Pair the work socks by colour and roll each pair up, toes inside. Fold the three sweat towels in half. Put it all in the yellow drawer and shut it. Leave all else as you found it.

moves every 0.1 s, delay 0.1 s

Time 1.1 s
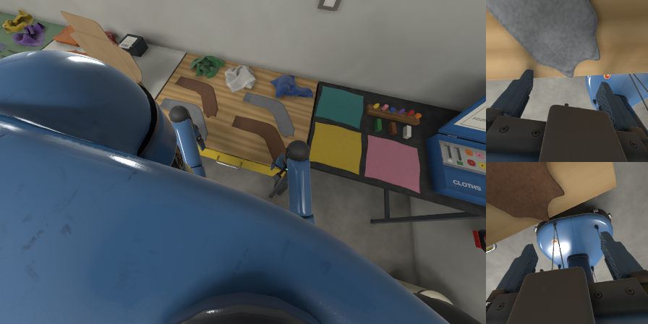C567 R550683312500600500585500447094e554648237 L441688356500600500585500447094e462650281 E532567

hold
E490492
E466473
E438451
E422438
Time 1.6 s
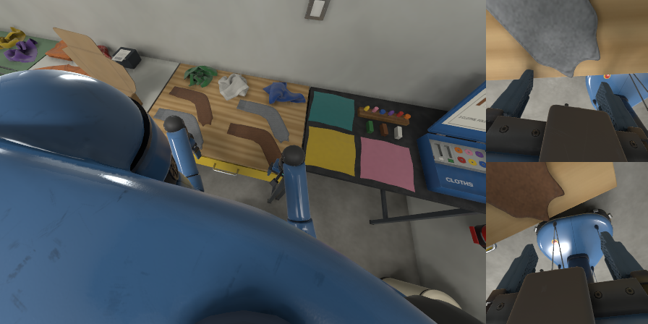C564 R544684315500600500589500454094e554649240 L431689349500600500589500454094e458651277 E527564

E428442
E453462
hold
hold
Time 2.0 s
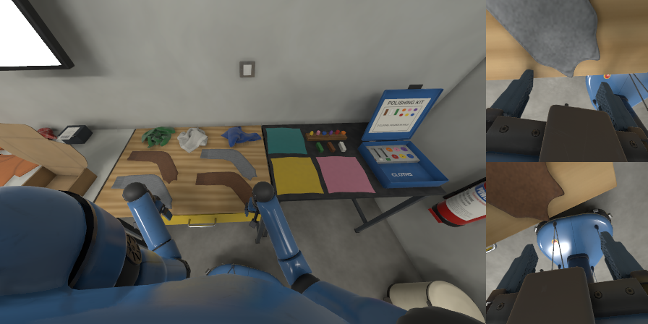C551 R520687320500600500598500481094e551653250 L402693322500600500598500480094e448655259 E511551

hold
hold
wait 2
R500495501502498500500 L500492500502500500500
R499489502505497499494 L501484501504500499494
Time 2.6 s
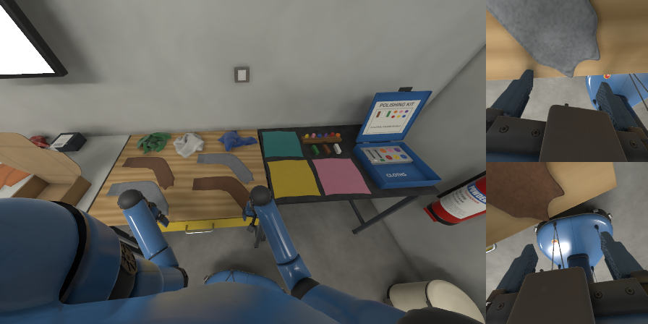C550 R518688320500600500598500482094e550653251 L401693320500600500598500482094e448655258 E510550

R498484504508495499500 L501476502506500499500
R497481505510493499491 L501473503508500499491
R496482506510493499500 L501482503506500499500
R496485506510494499500 L501494501
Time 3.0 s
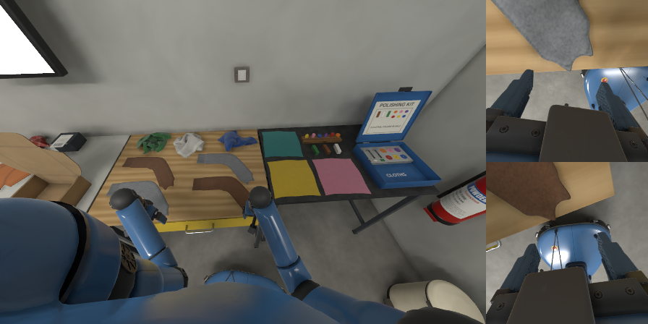C550 R517680322501599513600500491085e550654249 L401683321501599510598501482086e448655258 E510550

R498491504506496499500
L500500500
hold
hold
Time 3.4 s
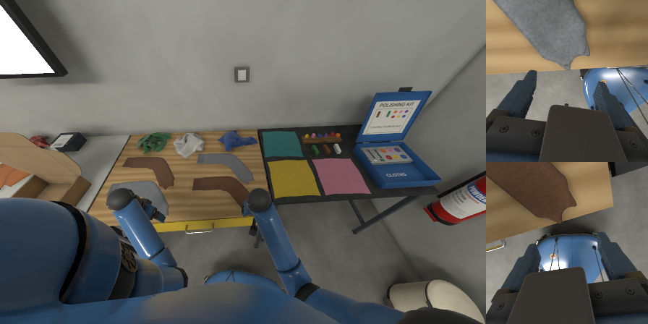C550 R517677323501598520600500496085e550654248 L402682321502599511598500482085e448655258 E510550

R500499500
hold
hold
hold
R498499501501499500497 L505499509502500500497
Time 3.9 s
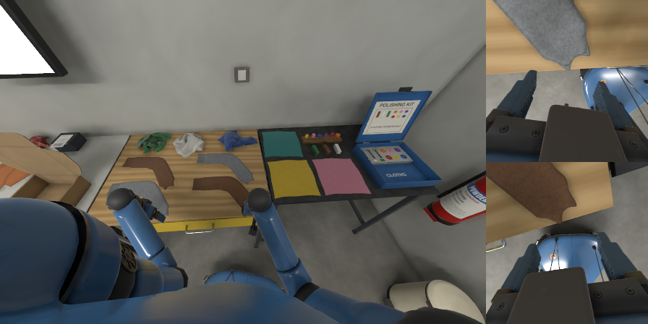C550 R517677323501598520600500496085e550654248 L402682321502599511598500482085e448655258 E510550

R497497502502497500494 L510498518504500499494
R495495504503495501500 L516497528505500499500
R492493506503494501491 L519496535506500499491
R491493507504494500500 L521494539508500498500
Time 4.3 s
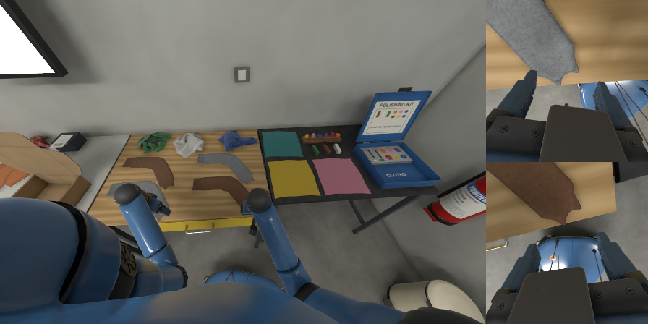C550 R515675324499597523600500501080e550654248 L407682331502599517598501482081e447655260 E510550

R491493507504494500495 L521492539508500498495
R491493507503494500500 L520491536506500499500
R490493508502493500496 L520489535505500499496
R489494508502492501500 L520487535505500499500
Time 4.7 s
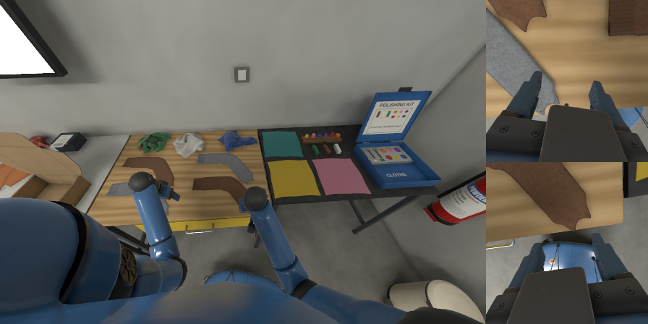C550 R511672328497596528599500511067e549653250 L416678347504596526598501482067e446654265 E510550

R489494508502492501496 L519485535504500499496
R489493508502492500500 L519483535504501499500
R488493509502492500495 L519480534504501499495
R487493509502493501500 L519478533504500499500
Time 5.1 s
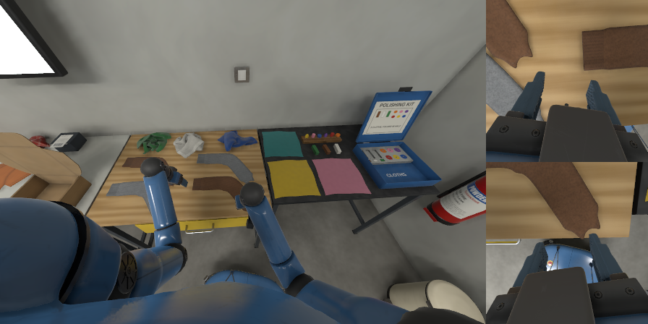C550 R505669332492595530597500525058e545652254 L426670365506594533598500482058e444651278 E510550

R487493509502493501500 L518477531504500499500
R489494508502494501500 L514481525503500499500
R493497505501496500500 L509486517
R496498502 L505493508501500500500
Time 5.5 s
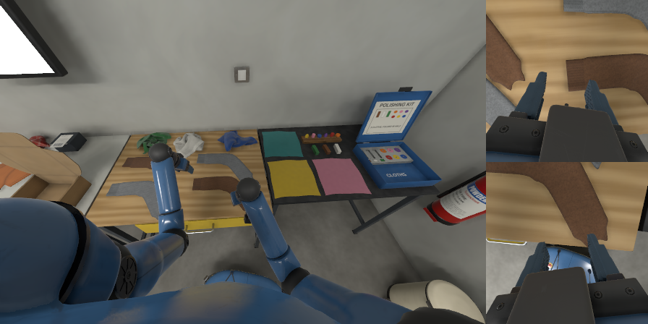C550 R501667335489594532594500533058e544651257 L432662375506593536598500482058e444649286 E510550

hold
hold
hold
R501500500
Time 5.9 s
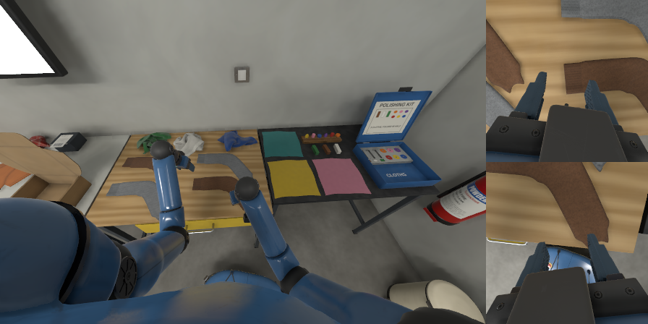C550 R500666336489594532594500534058e543651258 L433661376506593537598500482058e444648288 E510550

hold
hold
R501500500
hold
hold
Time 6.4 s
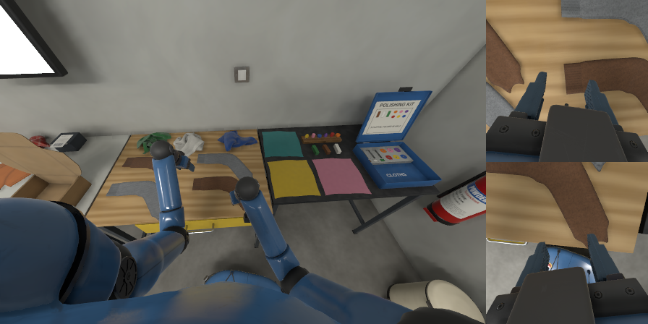C550 R500667336489594532594500533058e543651258 L433661376506593537598500482058e444648288 E510550

hold
B501502501
B504509504
B509519508
B514529513
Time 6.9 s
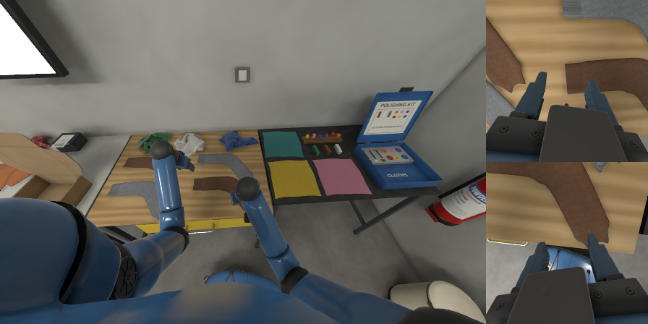C550 R500666336489594532594500533058e542651259 L432661377506593537598501482058e443648289 E510550

B518537517
B521545520
B523551522
B525555524
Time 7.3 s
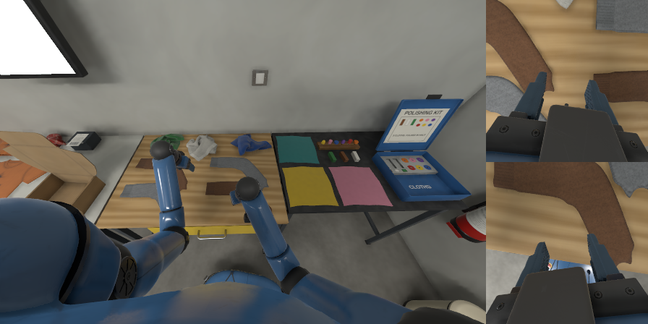C550 R500667336489594532594500534058e543651258 L433661376506593537598501482058e444648288 E510550

B526558526
B526559526
B526558526
B526556525
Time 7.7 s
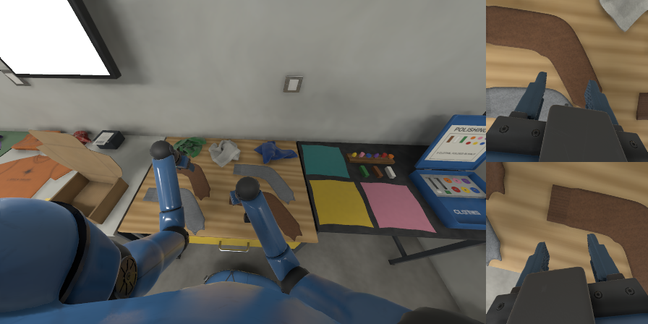C550 R500667336489594532594500533058e543651258 L433661376506593537598500482058e444648288 E510550

B524553524
B521547521
B519540518
B516533515
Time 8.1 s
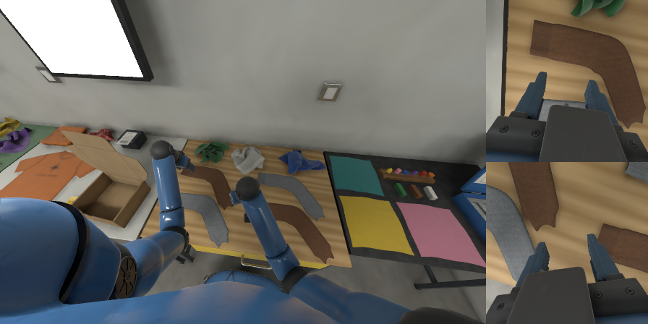C550 R501667335489594532594500533058e544651257 L433662376507593537598500482058e445648287 E510550

B511524511
B506514506
hold
hold
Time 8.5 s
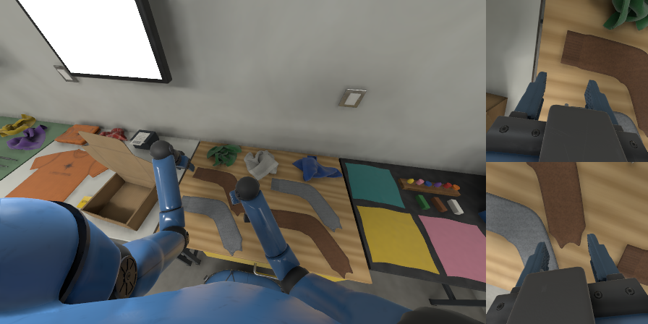C550 R501667335489594531594500533058e544651257 L433662376507593537598500482058e445648287 E510550

hold
hold
hold
hold
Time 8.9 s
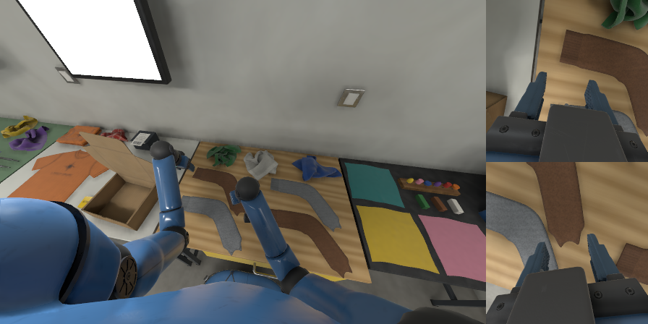C550 R500667336489594532594500533058e542651258 L432661377506593537598501482058e443648289 E510550

hold
hold
hold
hold
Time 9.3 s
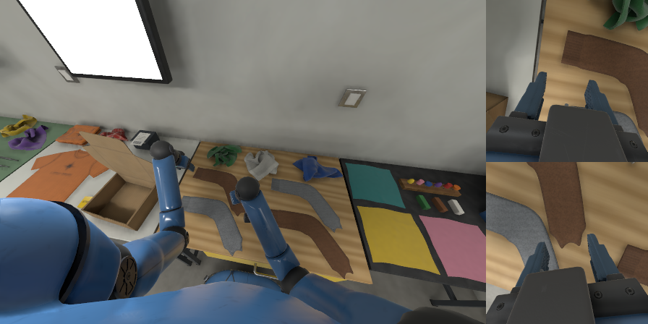C550 R500667336489594532594500533058e543651258 L433662376507593537598500482058e444648288 E510550

E498502
E484510
E466520
E458525
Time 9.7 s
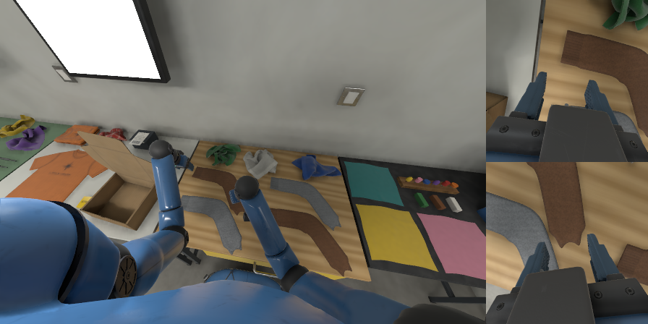C551 R498666336488594532594500535058e543651259 L430661375506593537599500484058e443648287 E509551

E467520
hold
hold
hold
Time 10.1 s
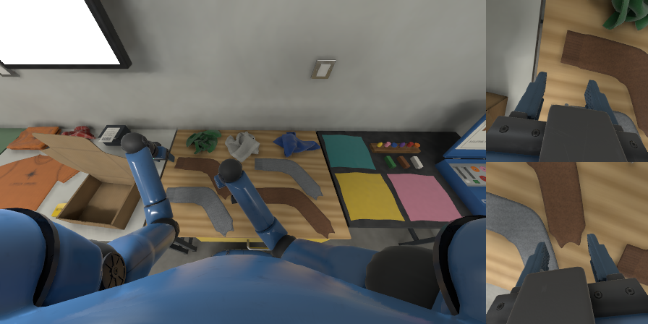C556 R483665335484594530587500549058e538649266 L410660364500593537600500498058e435646279 E501556

hold
hold
hold
R500501501499503500500 L501502501499500500500
R499503502498507501497 L502504503498500500497
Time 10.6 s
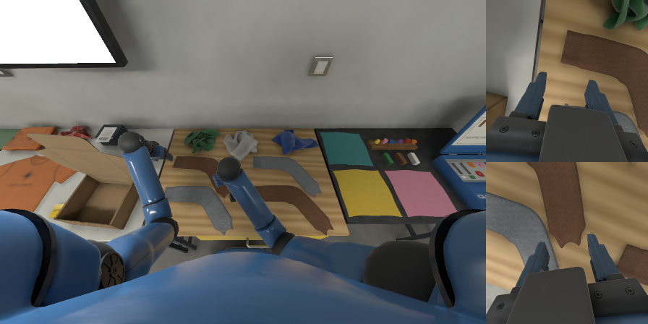C556 R482665335484594529587500549058e538649266 L409660364500593537600500499058e435646279 E500556

R498504502496511502500 L502506506497500500500
R498505503495514502500 L503508507497501500500
R498506504495515502500 L503508508497501500500
R498506503495515502500 L503508508496500500500
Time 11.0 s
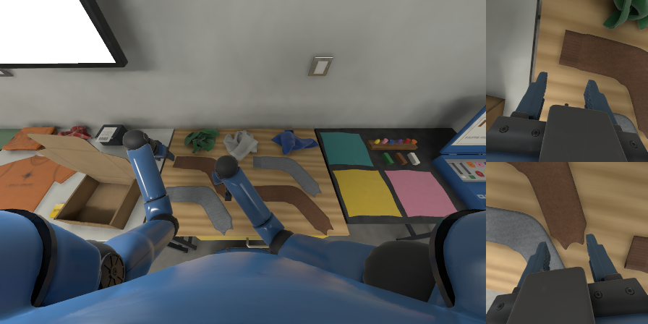C556 R482667337486596526595505532055e537648268 L410663366500594533600500498055e435645281 E500556

R498506502495515502500 L503508507496500500500
R498506502495515502500 L503509506497500500500
R498506503495515502500 L503508507497500500500
R498506502495515502497 L503508507496501500500
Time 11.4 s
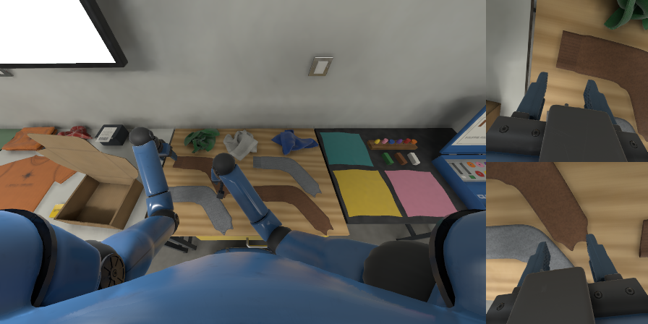C556 R481670338489597521599509508055e535647270 L411667370500596528600500498055e435644284 E500556

R498506502495515502500 L502508507496501500497
R498506502495515503500 L502508507497500500500
R499507501495515503500 L502508506497500500500
R499507501495515502500 L502509506496501501500
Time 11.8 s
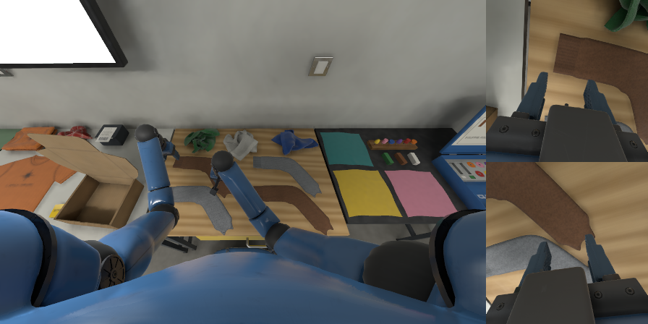C556 R480673339490598516598513484052e533646273 L412671373501598522600500498055e435641288 E500556

R499506501495515502500 L502508506496501501500
R500506501495515502500 L502508506497500500500
R500507501496515501500 L502509506497500500500
R500507501496515500500 L501508506496500500500
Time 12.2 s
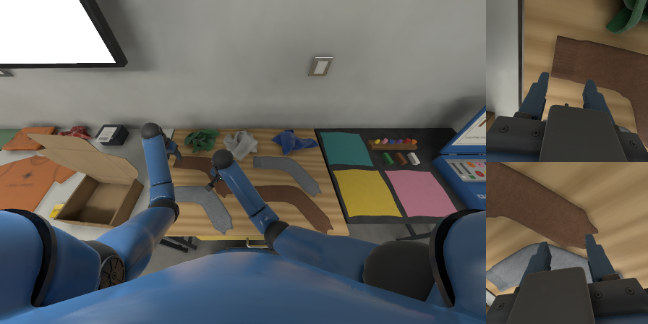C556 R480676339491599511591513460052e533645274 L413675376500599516600500497052e435639292 E500556

R500506501497515499500 L501508505496500500500
R501507501497515498500 L502508506496500500500
R501508500497515498500 L502508506496500500500
R501507500497516499500 L501508506496500500500
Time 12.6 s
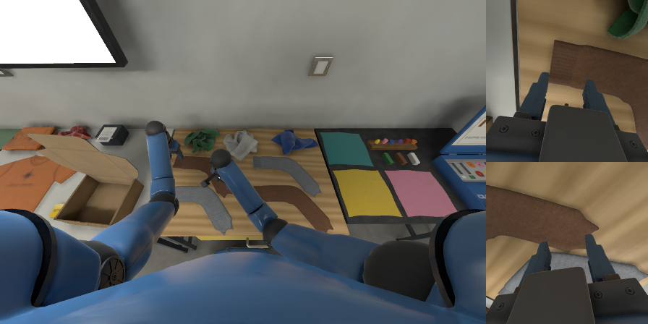C556 R480679340495600507579509440052e531644276 L414679378500600510600500497052e435637296 E500556

R501507500497516499500 L500508505496501500500
R501507500497515498497 L501508505496501500497
R500507500496515498497 L501508505497500500500
R500507500497515498497 L501508505497500500500
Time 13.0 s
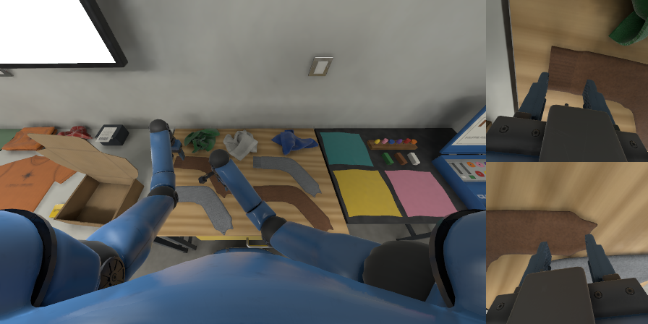C556 R480683340499600503562503422052e530643277 L414682381500600504600500496052e434633301 E500556

R501506500498512499500 L501506504497500500500
R500504499498508500500 L501504502
R500501499499504500500 L500502501499500501500
L500500500
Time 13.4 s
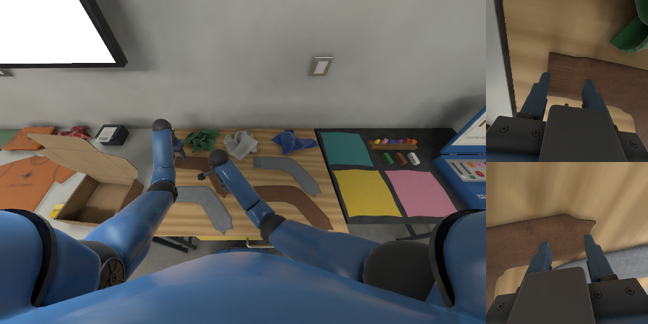C556 R480685340500600499549499413049e529642279 L414685382500600500600500496049e434630305 E500556

R500500500 L500499499500500500500
hold
hold
hold
hold
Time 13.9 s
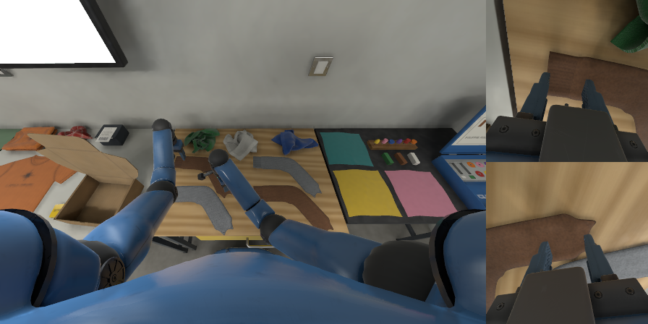C556 R480685340500600500549500413049e529642279 L414685382500600500600500496049e434630305 E500556

hold
R499499499
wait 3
R500503500 L500503500
R501506499 L500506500
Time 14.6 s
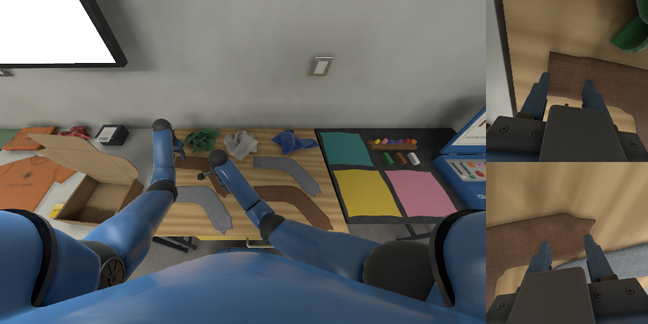C556 R480685340500600500549500413049e529642279 L414685382500600500600500496049e434630305 E500556

R501510499 L500510500
R501512499 L500512500
R501511500 L500510500
R501507500 L500507500
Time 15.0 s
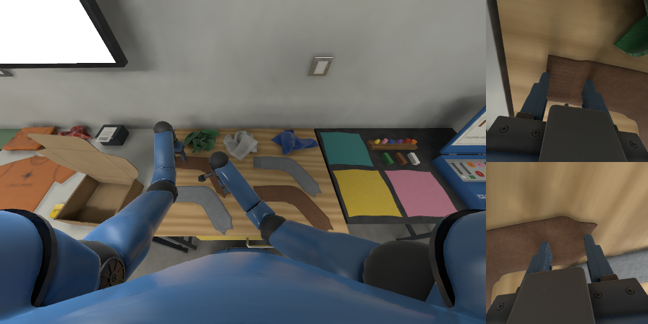C556 R480689339500600500549500413049e530643278 L414689382500600500600500496049e434630305 E500556

R501503499
hold
R500500500
hold
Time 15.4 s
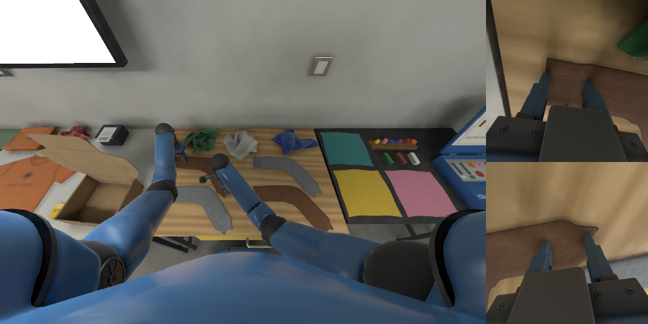C556 R480691339500600500549500413049e530643278 L414691382500600500600500496049e434630305 E500556

hold
L500501500
R500501500
L500501500
R500501499
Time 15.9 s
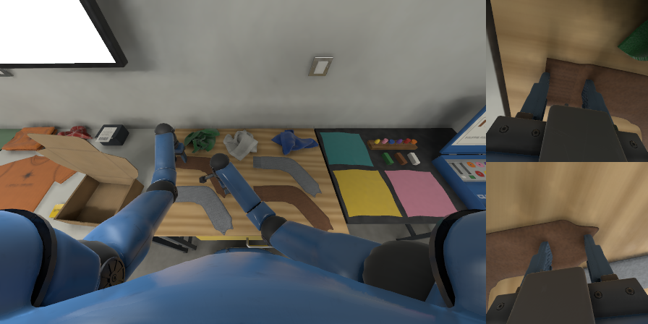C556 R480692339500600500549500413049e530643278 L414692382500600500600500496049e434630305 E500556

hold
hold
R500500500
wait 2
L500501500
R500501500 L500502500
hold
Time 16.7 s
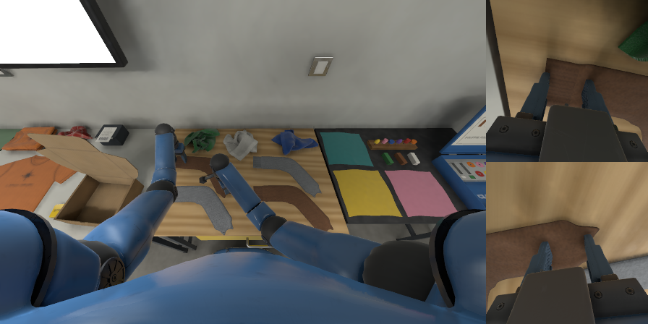C556 R480692339500600500549500413049e530643278 L414692383499600500600501496049e434630305 E500556

R500502500 L500502500
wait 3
R500501501500500500493 L502502500500500500493
R499501502500500500490 L503502500500500500490
R498501503499500500490 L503502499500500500490
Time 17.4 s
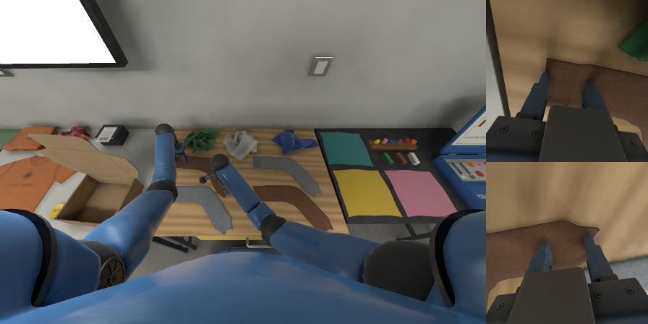C556 R480692340500600500549500413049e530643278 L414692383499600500600501496049e434630305 E500556

R498501503499500500490 L503502499500500500490
R498501503500500500490 L504502500
R499501503500500499490 L504502500500500499490
R499501503500500499490 L504502499500500499490
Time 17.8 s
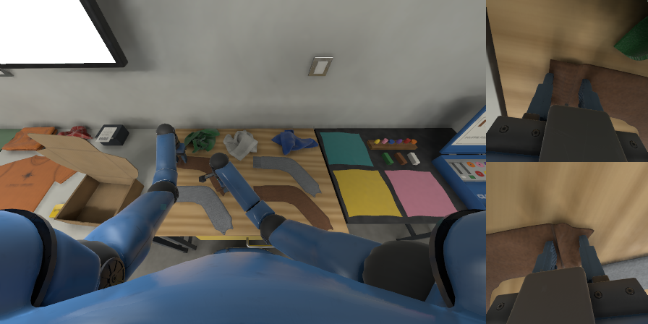C556 R480692341500600500549500413035e529642279 L416692383499600500600501496039e435630305 E500556

R498501503500500500490 L503502499499500500490
R498501503 L503502499
R499501503500500500490 L503502500500500500490
R499501504500500500491 L504502500500500500490
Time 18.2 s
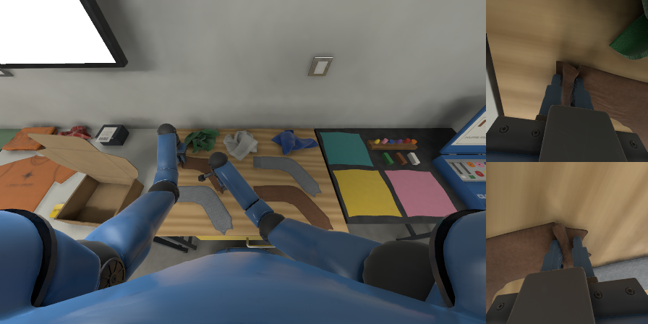C556 R479692342500600500549499413019e528641280 L417692382499600500600501496020e435630305 E500556

R499501503500500500497 L504502499500500500497
R498501503 L504502499
R498501504500500500495 L504502500
R498501504500500500495 L504502500
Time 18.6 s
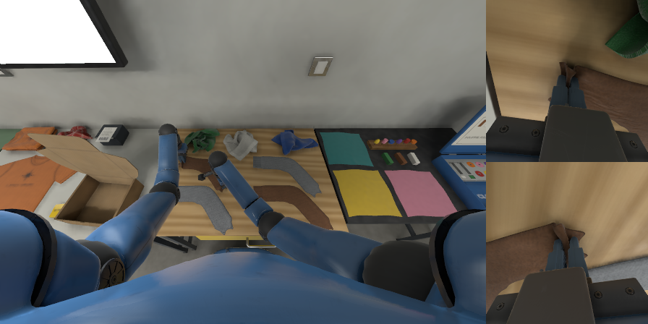C556 R478692343500600500549500413009e528641281 L418692382499600500600501496005e436631304 E500556

R499501503 L503502500
hold
hold
hold
hold
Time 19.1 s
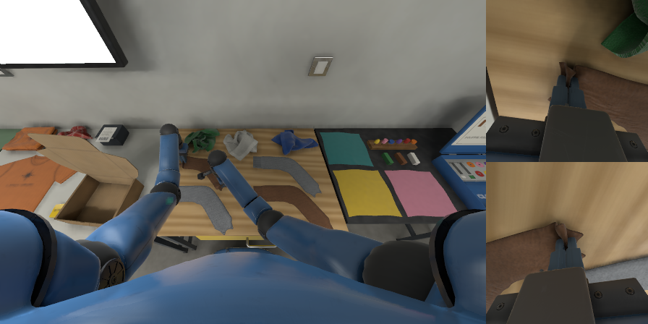C556 R478692344500600500549500413005e527640282 L419692382499600500600501496005e436631304 E500556

hold
R500495502501500501500 L501496501
R500489504502500501500 L502490502501500499500
R500482506504500502500 L503481503503500500500
R501475506506500503500 L504475503503500500500
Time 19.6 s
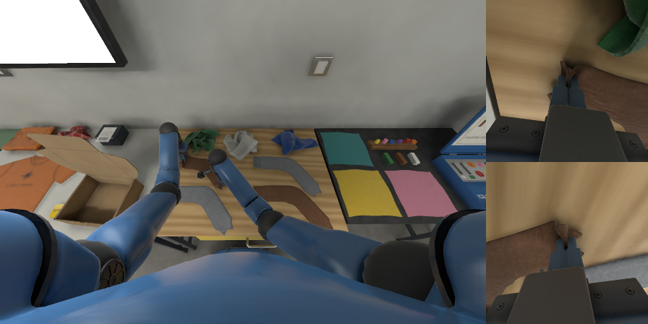C556 R478689345499600502549502413005e528640282 L420689383500600501600500496005e437631304 E500556

R504471504507500503500 L506472502504500500500
R507470503507500502500 L509470501505500500500
R513468502509500501500 L516468500505500499500
R520466501510500501500 L523466501506500499500
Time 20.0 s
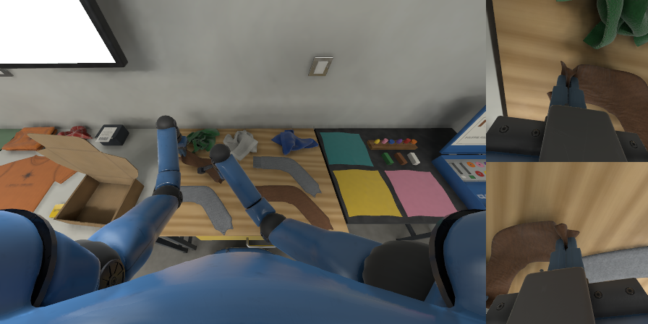C556 R480676347495599513548514414005e529642280 L423676384500600508600501496005e438633302 E500556

R527471501510500500500 L528472499506500500500
R531479500509500500500 L530480498506499500500
R533488497507500498500 L532488496504499500500
R535495495505501497500 L534495493503499500500
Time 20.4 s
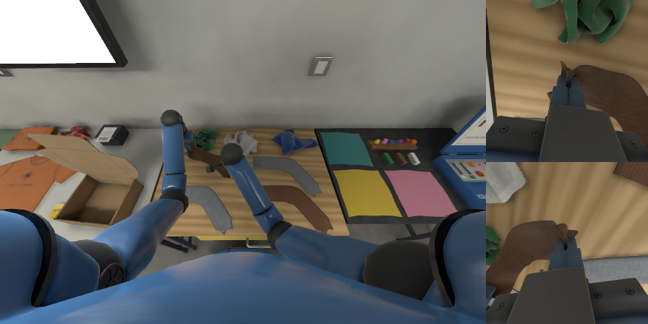C556 R492664347494596527548527417005e535646275 L436665383500598518600501497005e443636299 E500556

R538498492504501496500 L536498491
R541498489503500496500 L539499488502500500500
R543499487503500496500 L541499486502499500500
R545499486503501496500 L542499484502499499500
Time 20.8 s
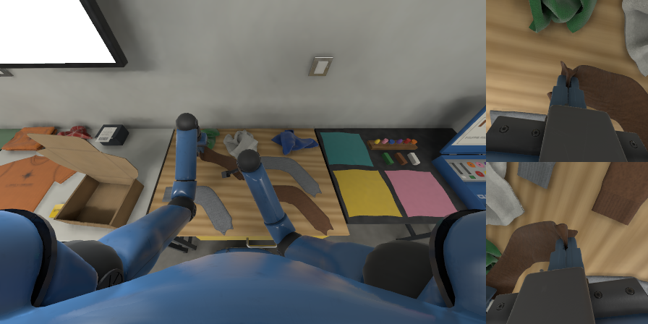C556 R510663343500594533550529418005e543650266 L453664378499598521600501498005e450639294 E500556

R546499486503501496500 L543499483502499499500
R546499486503501496500 L543499484502499500500
R545499487503501496500 L543500485502499500500
R545499487503501496500 L542500486502499500500
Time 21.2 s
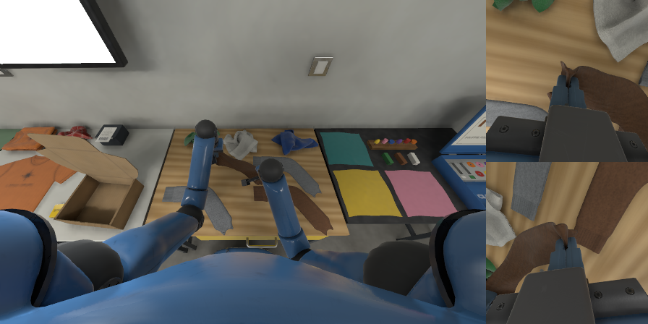C556 R530663337505593537550530419005e552653255 L472664371499597524600501500005e457643288 E500556

R544499488502501495500 L541500487
R543500489501500495500 L541500488
R543500490500501495500 L541500488500500499500
R543500490500501494500 L541501488
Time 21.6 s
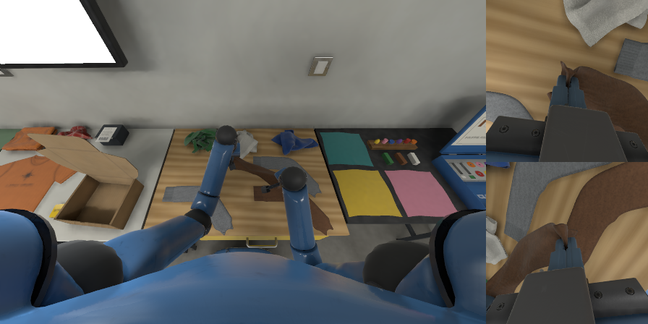C556 R552663331512591539551528419005e557653242 L493664365499597526600501501005e465643284 E500556

R543501489500501494500 L541501488
R544501489500501495500 L541501488
R544501490500501495500 L541501489
R543501490500501494500 L541502489500499500500
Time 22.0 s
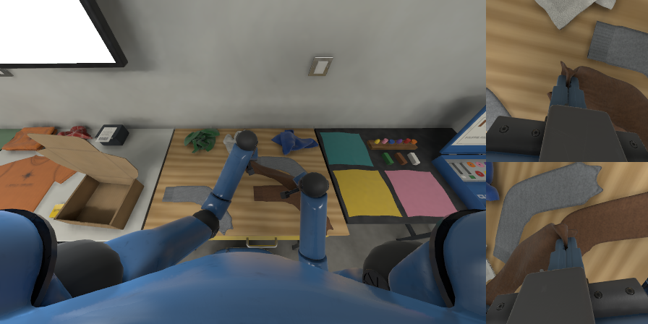C556 R569663326519590539552525418005e557653237 L509664360499597526600501501005e471642283 E500556

R543501491500501494500 L541502489
R543502491500501494500 L541502489
R544502491500501495500 L542502489
R542502491500501495500 L540502490
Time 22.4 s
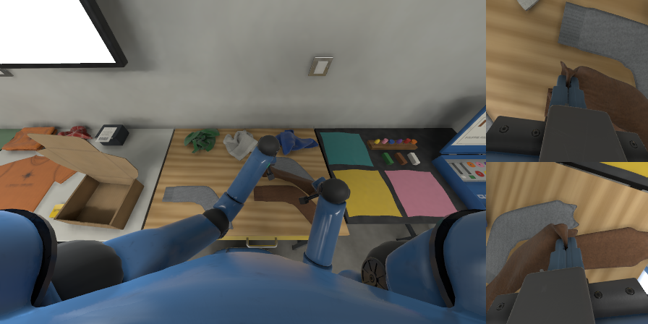C556 R588664322526588539553520418005e554653233 L527665355499597526600501502005e479639283 E500556

R534501493500500495500 L532502492
R522501495499500497500 L521502494
R511500498 L510501497
R503500500500500499500
